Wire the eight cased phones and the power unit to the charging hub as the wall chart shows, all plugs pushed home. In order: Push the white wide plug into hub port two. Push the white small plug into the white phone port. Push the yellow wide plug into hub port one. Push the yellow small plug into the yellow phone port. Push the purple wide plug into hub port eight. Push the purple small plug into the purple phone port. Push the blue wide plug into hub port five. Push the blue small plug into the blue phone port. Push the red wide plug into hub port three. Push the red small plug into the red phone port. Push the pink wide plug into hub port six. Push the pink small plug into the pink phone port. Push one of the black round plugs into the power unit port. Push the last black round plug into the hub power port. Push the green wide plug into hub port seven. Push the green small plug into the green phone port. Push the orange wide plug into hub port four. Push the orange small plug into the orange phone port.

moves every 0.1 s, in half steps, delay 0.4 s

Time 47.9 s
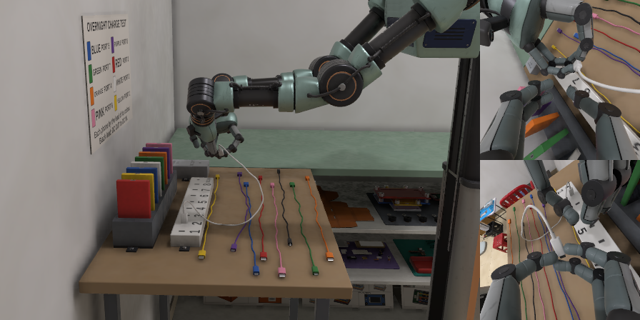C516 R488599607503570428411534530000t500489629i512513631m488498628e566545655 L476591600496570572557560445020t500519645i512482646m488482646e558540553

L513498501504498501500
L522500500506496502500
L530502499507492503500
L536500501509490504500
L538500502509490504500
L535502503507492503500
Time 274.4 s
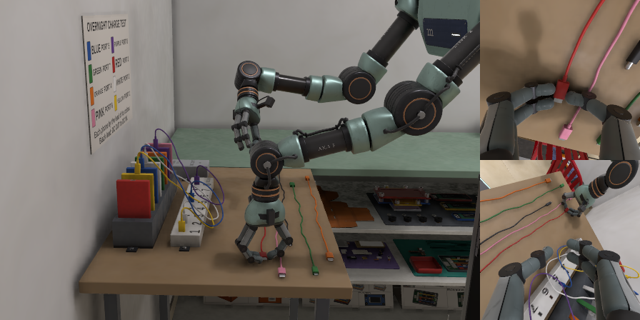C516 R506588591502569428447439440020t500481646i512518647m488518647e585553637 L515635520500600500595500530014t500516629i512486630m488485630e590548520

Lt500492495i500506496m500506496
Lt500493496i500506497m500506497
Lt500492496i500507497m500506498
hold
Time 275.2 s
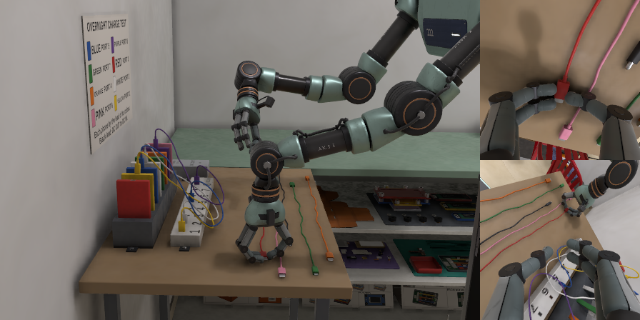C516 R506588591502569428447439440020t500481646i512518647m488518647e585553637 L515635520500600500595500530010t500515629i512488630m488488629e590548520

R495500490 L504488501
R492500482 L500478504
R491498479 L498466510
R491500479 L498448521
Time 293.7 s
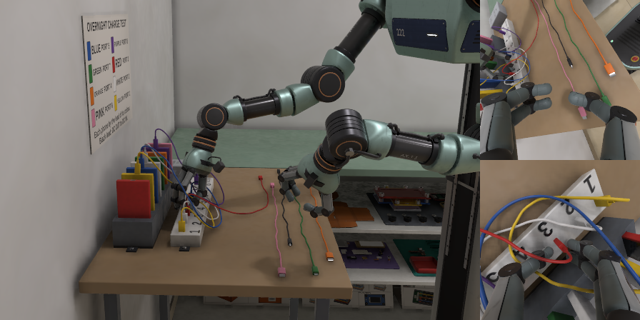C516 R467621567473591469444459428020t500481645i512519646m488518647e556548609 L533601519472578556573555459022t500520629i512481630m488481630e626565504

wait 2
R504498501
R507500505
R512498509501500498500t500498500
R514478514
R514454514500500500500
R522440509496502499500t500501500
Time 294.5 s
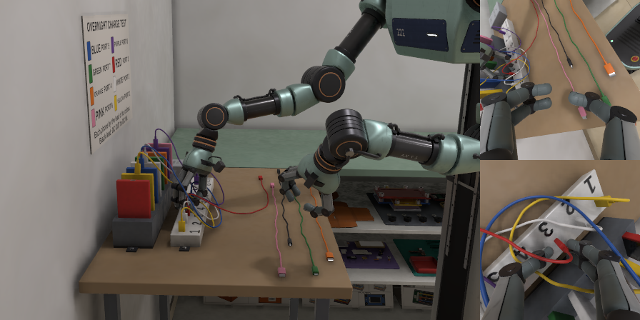C516 R467621567473591469444459428020t500481646i512518646m488518647e556548610 L533601519472578556573555459022t500520629i512481630m488481630e626565504

R537440499491506495500
R555444485488510487500
R569452477486514480500
R569464488488520480500
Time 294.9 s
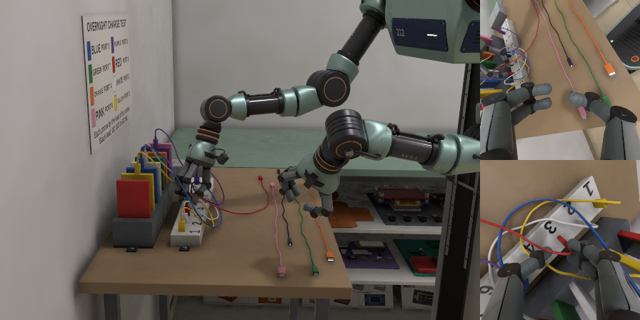C516 R470615570474592469444460428022t500479646i512519647m488518647e560551611 L533601519472578556573555459022t500520629i512481630m488481630e626565504

R562476507492526482500
R550488530499530485500
R539498549505532487500
R535502559508536486500
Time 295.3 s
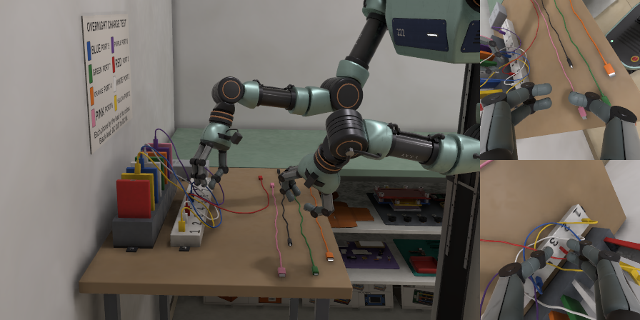C516 R482604567480591463433460437020t500481645i512518647m488518647e569556610 L533601519472578556573555459022t500520629i512481630m488481630e626565504

R535502559507536488500
R536502557509536488500
R535502559509536488500
R533502558509534488500
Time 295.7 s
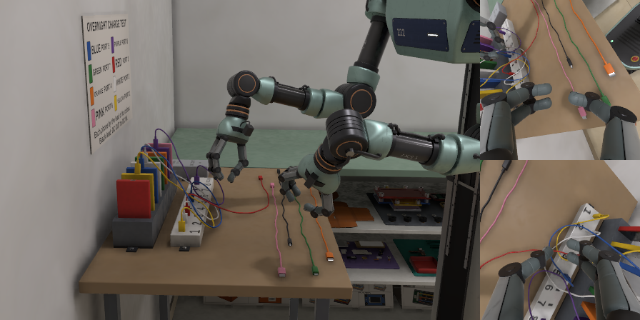C516 R492602574482593468417468455020t500481645i512518647m488518647e578560612 L533601519472578556573555459022t500520629i512481630m488481630e626565504

R534502556507534488500
R535502559507536488500
R535502559509536488500
R534502556509534488500
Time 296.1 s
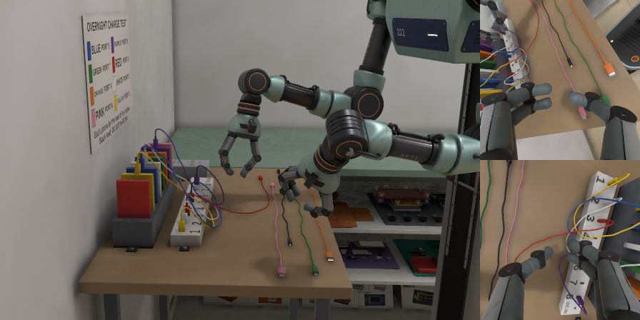C516 R499603587483596478405478478020t500481645i512518647m488518647e585563617 L533601519472578556573555459022t500520629i512481630m488481630e626565504

R532502551509530488500
R523500539505522491500
R516500525504516495500
R508500512
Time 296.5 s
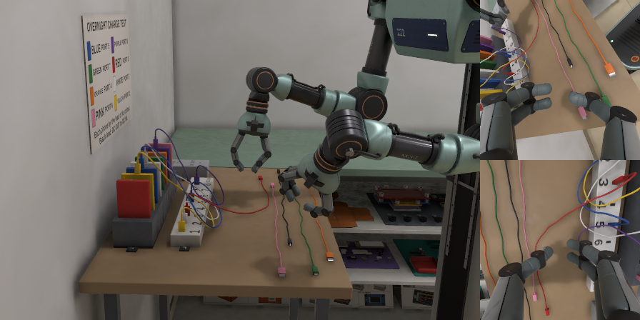C516 R507604599487598488401487503020t500481645i512518647m488518647e589565624 L533601519472578556573555459022t500520629i512481630m488481630e626565504

hold
hold
hold
hold
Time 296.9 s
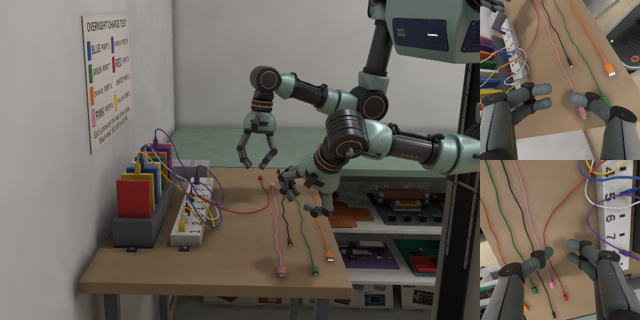C516 R511604607491599493402492518020t500481645i512518647m488518647e592565630 L533601519472578556573555459022t500520629i512481630m488481630e626565504

hold
R500498500
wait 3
B500500497
B500500488
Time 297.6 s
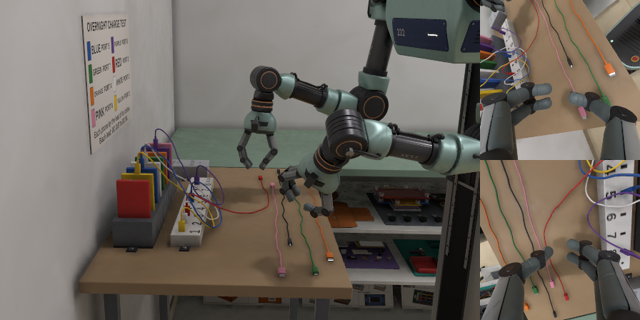C516 R511604607491599493402492518020t500481645i512518647m488518647e592565630 L533601519472578556573555459022t500520629i512481630m488481630e626565504

B501500475
B501500463
B500499451
R501500503 B500499441
B500499434
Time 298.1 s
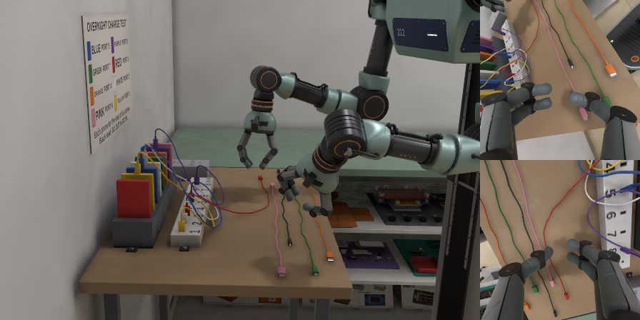C516 R512604608491599493402492519020t500481645i512518647m488518647e592565630 L532601520473578556572555458022t500520629i512481630m488481630e625565504

B500500429
B500500424
B501500425
B501499427
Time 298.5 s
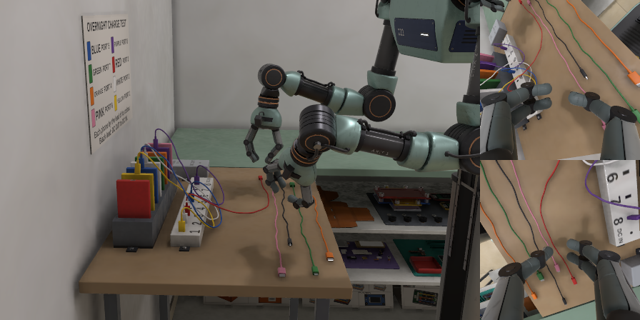C516 R517604626490599495406492533020t500481645i512518647m488518647e600565636 L525601535481578559566555448022t500520629i512481630m488481630e615565506

B501499431
B500499438
B500500446
B500500458
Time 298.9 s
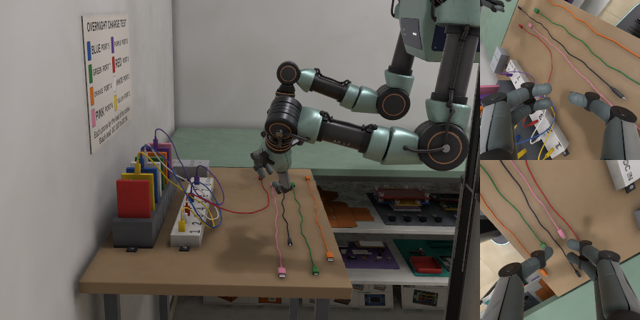C516 R531604650489599497415492553020t500481645i512518647m488518647e614565642 L519601560495578562553555435022t500520629i512481630m488481630e600565512

B500500471
B500500484
hold
hold
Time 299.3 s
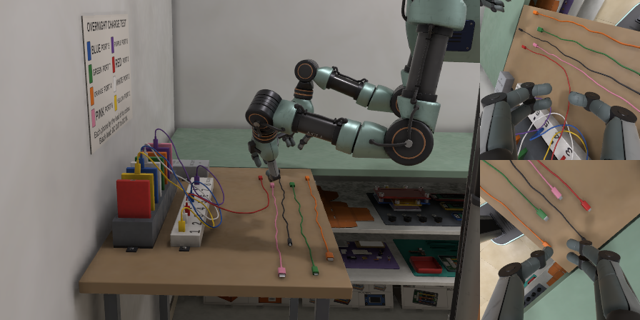C516 R547604669489599499427492568020t500481645i512518647m488518647e627565645 L517601583506578562539555426022t500520629i512481630m488481630e588565520

hold
hold
hold
Lt500501502i500498502m500498502
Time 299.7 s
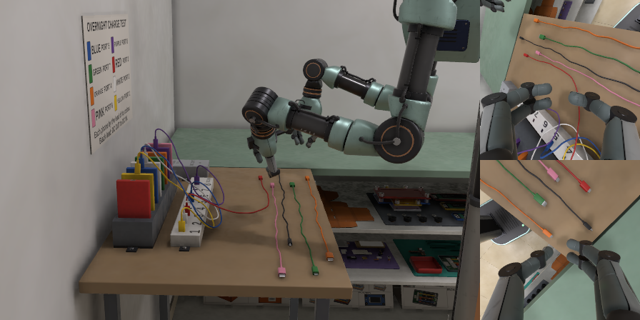C516 R552604673489599500431492572020t500481645i512518647m488518647e631565645 L518601590510578561535555424022t500520629i512481630m488481630e585565523

Lt500511511i500488510m500488510
Lt500528517i500469517m500469517
Lt500542515i500454514m500454514
Lt500541506i500459505m500458505
Lt500525500i500475499m500475499
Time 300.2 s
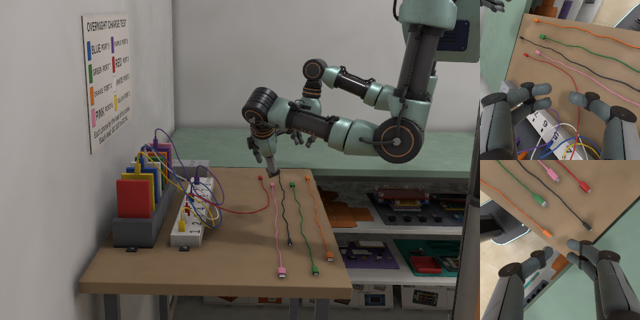C516 R552604673489599500431492572020t500481645i512518647m488518647e631565645 L518601589510578561535555424024t500521630i512480632m488480632e585565523

Lt500514497i500489498m500489498
hold
hold
Rt500498501i500501501m500502501
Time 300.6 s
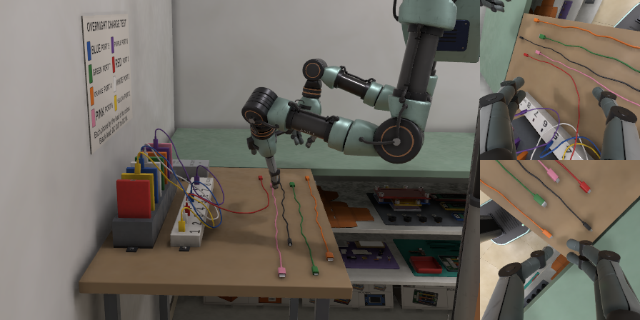C516 R552604673489599500431492572020t500481645i512518647m488518647e631565645 L518601589510578561535555424116t500566648i512433648m488432648e585565523

Rt500487504i500512504m500513504 Lt500501500
Rt500469506i500532505m500532505
Rt500454501i500545501m500542501
Rt500459496i500543496m500539497
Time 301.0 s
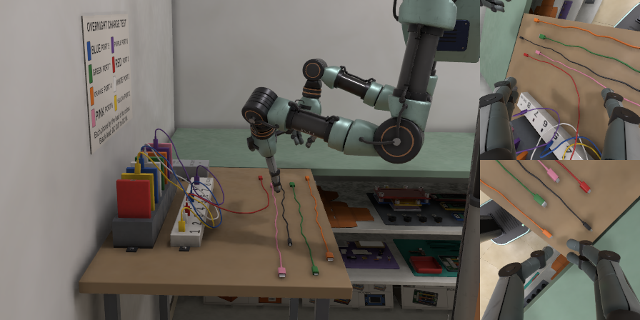C516 R552604673489599500431492572020t500481646i512518647m488518647e631565645 L518601589510578561535555424126t500575645i512426646m488426646e585565523

Rm500528495
Rt500486496m500516496
hold
Rt500497499
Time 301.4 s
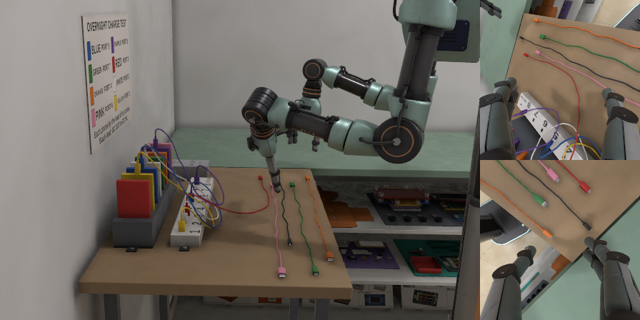C516 R552604673489599500431492572093t500444651i512554652m488552651e631565645 L518601589510578561535555424126t500575645i512426646m488426646e585565523

R500500500500498500500t500507500i500494500m500494500 L500498500t500492500i500507500m500507500
R494502498500496500500t500513500i500489500m500488500 L495496502t500487500i500512500m500512500
R486504497501492498500i500489499 L489492506503502499500t500488500i500512500m500512500
R476506495501488498500t500509499i500490499m500490499 L484490509t500491500i500511500m500511500
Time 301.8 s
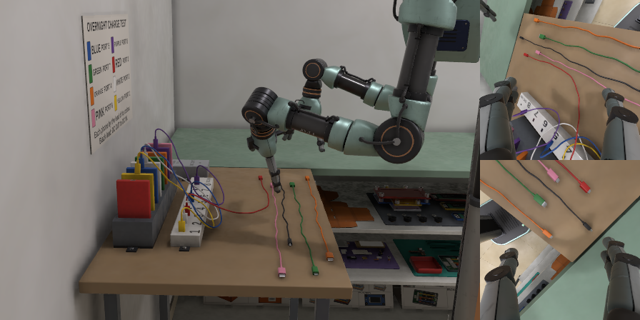C516 R552604673489599500431492572126t500424646i512573647m488573647e631565645 L518601589510578561535555424126t500575645i512426646m488426646e585565523

R472508495501484498500t500507499i500490499m500490499 L479490509503502499500t500493500i500511500m500511500
R472510495501484498500t500506500i500488500m500489500 L477488510503502497500t500494500i500511500m500511500
R472510495501484498500t500506500i500488500m500488500 L477488510t500495500i500511500m500511500
R472508495501484498500t500507500i500488496m500487496 L479488511503502499500t500494500i500512500m500511500
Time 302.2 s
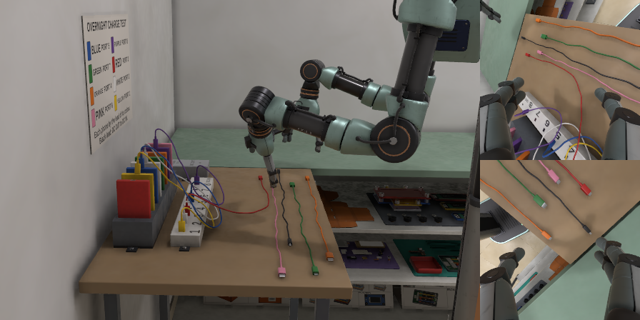C516 R550605673490599499428493569108t500436646i512561647m488562647e629565645 L516600590511578562535556425107t500563646i512439647m488438647e583565523

R474508496503484497500t500508500i500488492m500488493 L480488512503502499500t500493500i500512500m500511500
R472510495503484497500t500508500i500487485m500487485 L479488511503502499500t500492500i500512500m500512500
R471510493501484498500t500509498i500488488m500488488 L477488510503502497500t500491500i500512500m500512500
R472510495501486498500t500509494i500489492m500489492 L477488510503502497500t500491500i500512500m500512500
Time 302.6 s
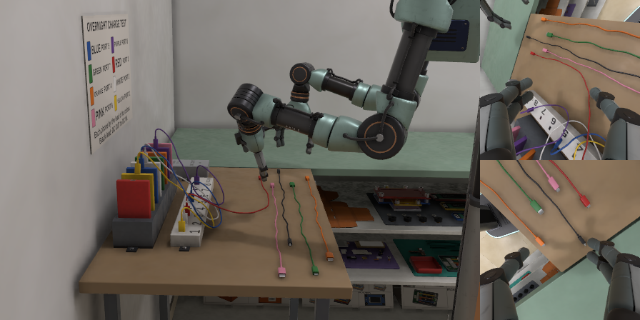C516 R543608672492600499420494559087t500444646i512548646m488548646e622564643 L511598593513576563535556425087t500555646i512452647m488452647e577564526

R472508495501486498500t500509490i500490497m500490497 L478486513503502499500t500491500i500512500m500512500
R474508496501484498500t500511487i500489499m500490499 L480488512503502499500t500490500i500513500m500512500
R474510496501484498500t500511490i500495500m500494500 L479488511503502499500t500488500i500511500m500511500
R474510496501484498500t500509494i500495500m500495500 L479488511503502499500t500488500i500506500m500506500
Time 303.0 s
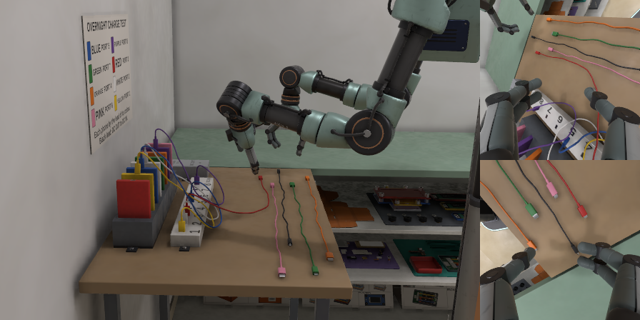C516 R537610671494600499413495549059t500455645i512531632m488531632e614562643 L506596596515575565535557426063t500546646i512466647m488465647e571562528

R472510494501484498500t500507498i500496500m500496500 L479488511503502499500t500487500i500503500m500504500
R472510494501484498500t500506499i500497500 L479488511503502499500
R472512495503486499500t500506500 L478486513503502497500t500497499i500504499m500505499
R474516496503488499500t500507500 L479488511503502497500t500498500i500501500m500501500
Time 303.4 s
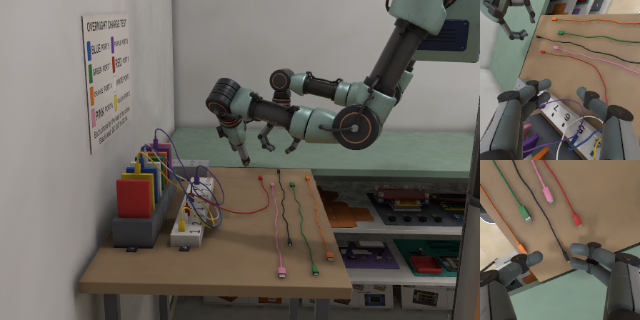C516 R530613671497600499408497539035t500469631i512521630m488521631e608559643 L500593598517573566534558426036t500533646i512480647m488479647e565560531

R476522495501488498500 L479488511503502499500t500496499i500502499m500503499
R478524496501490498500t500500499i500499500m500499500 L477488510503502499500t500490497i500505498m500505498
R478522496500490500500t500502498i500496499m500497499 L479488511503502499500t500499500i500499500m500499500
R482518497500492500500t500500499i500499500m500499500 L486490509503502499500t500500501
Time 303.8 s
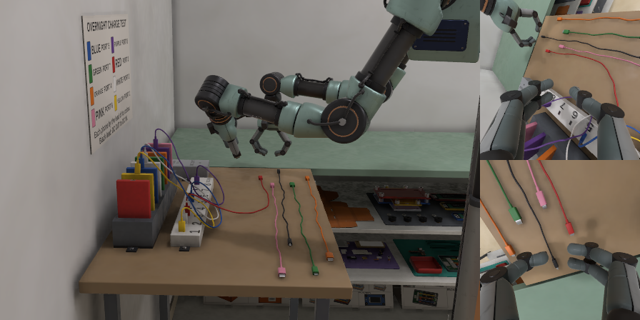C516 R524616670498600500404499528025t500476630i512518630m488518631e601556643 L495591601520571567534559427023t500523645i512483647m488483647e559557533

R490512498t500504499i500498499m500498499 L492492505
Rt500501501i500502500m500501500
Rt500501501
Ri500502501 L504498500
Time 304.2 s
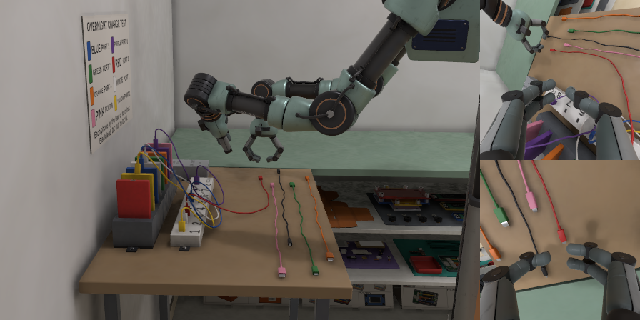C516 R518622669500600500402500520019t500480628i512516630m488516630e595552645 L490589603522570568534560428016t500518644i512485646m488485646e553554536

hold
hold
hold
hold
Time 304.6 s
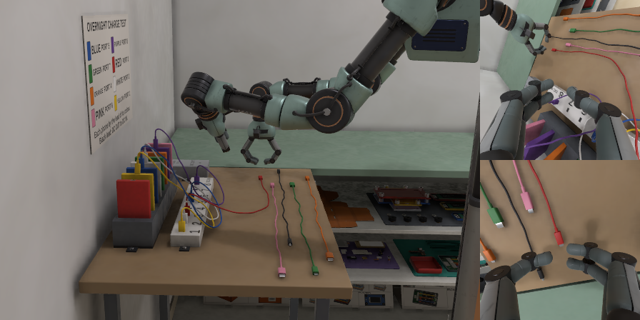C516 R517623669500600500402500519019t500481629i512517630m488517630e593551645 L489588604522569569534561428020t500519646i512483646m488482646e551553537

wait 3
Rm500501500
L504498501
hold
hold
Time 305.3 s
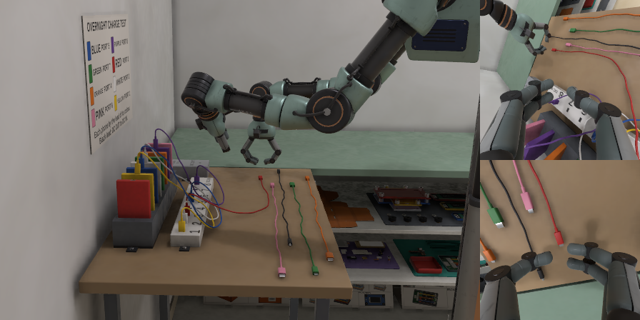C516 R517623669500600500402500519019t500481629i512518631m488517630e593551645 L489588604522569569534561428020t500519646i512482646m488482646e551553537

hold
R504510501500502500500
R504522501500506500500
R504534501500510500500
R502540501500510500500
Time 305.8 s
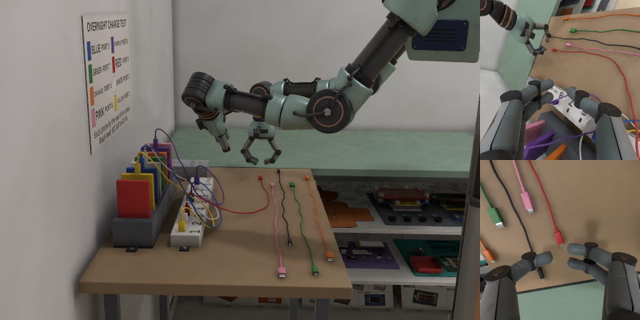C516 R517623669500600500402500519019t500481629i512518631m488518630e593551645 L489588604522569568534560428020t500519646i512482646m488482646e552553537

R504536501500506500500
R504526501
R503516499
R503510499 L503498499
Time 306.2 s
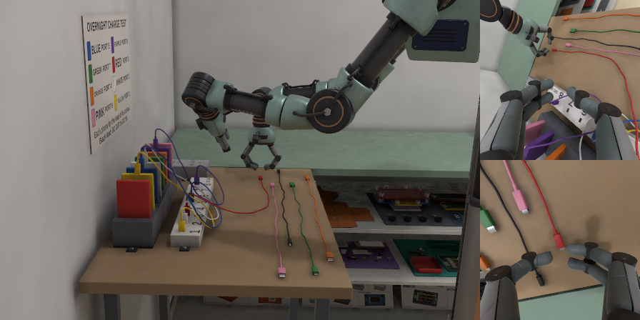C516 R518629669500600500403500524019t500481629i512518631m488518630e592550646 L489588604522569569534561428020t500519646i512482646m488482646e552553537

hold
hold
R502498501
hold
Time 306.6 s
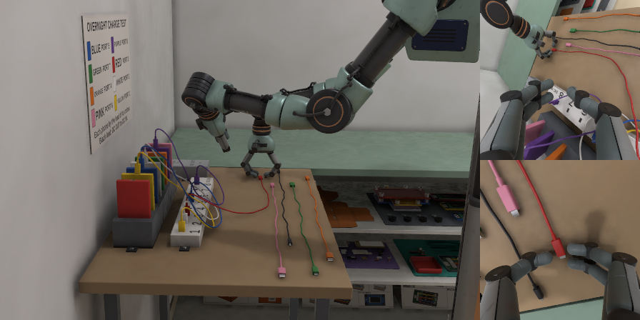C516 R517634669501600500403501526019t500481629i512518631m488518630e589548648 L489588604522569568534560428020t500519646i512482646m488482646e552553537

hold
hold
hold
R504500500
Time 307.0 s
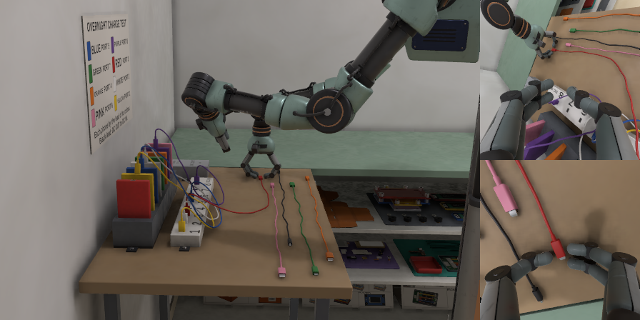C516 R517635669500600500403500526019t500481629i512518631m488518630e589547648 L489589604522569569534561428020t500519646i512482646m488482646e551553537

hold
R503500499t500504500i500496500m500496500
Rt500505500i500495500m500495500
hold
Rt500503500i500495500m500495500
Rt500503500i500495500m500495500
Rt500503500i500498500
Rt500498500i500501500m500495500
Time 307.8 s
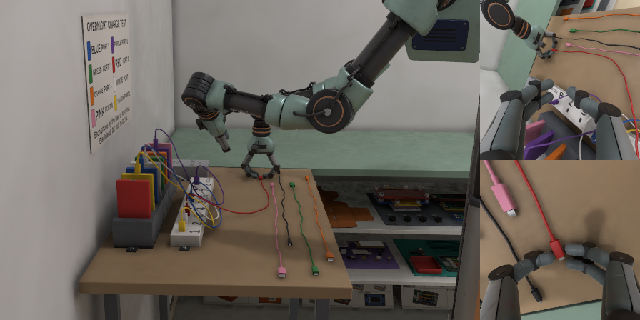C516 R517635669500600500403500526012t500485629i512514630m488514630e589547649 L489589604522569569534561428020t500519646i512482646m488482646e551553537

Rm500495500
hold
Rt500503499i500498499m500500499
Rt500507497i500495498m500499498
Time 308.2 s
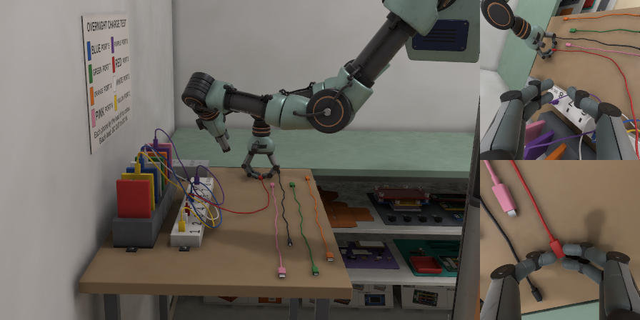C516 R517635669500600500403500526007t500487630i512512631m488509630e589547649 L489589604522569569534561428020t500519646i512482646m488482646e551553537

Rt500510495i500493497m500496497
Rt500507496m500496498
Rt500508496
Ri500492496m500499500
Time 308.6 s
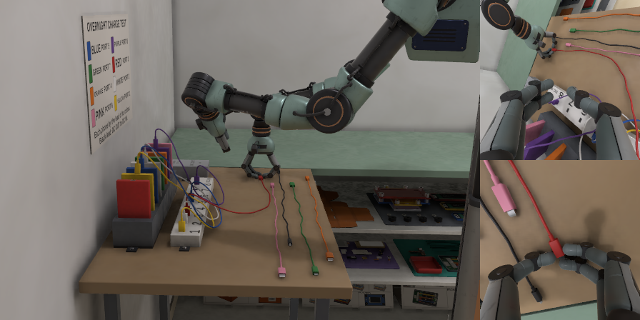C516 R517635669500600500403500526006t500486629i512512630m488506630e589547649 L489589604522569569534560428020t500519646i512482646m488482646e551553537

Rt500509495i500490496
Rm500500501
L502498501
R503496499 L500498504
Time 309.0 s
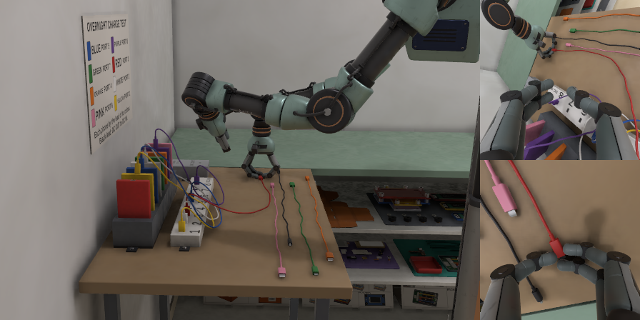C516 R517635669500600500403500526003t500488629i512512630m488503627e589547649 L489589604522569569534561428020t500519646i512482646m488482646e551553537

R503490499 L498498510
R501478496t500508495m500500501 L498500516
R497464490t500505497i500491495 L496500520
R493446480i500490495m500499500 L498498521
R488436470497502501500t500506497 L498498521
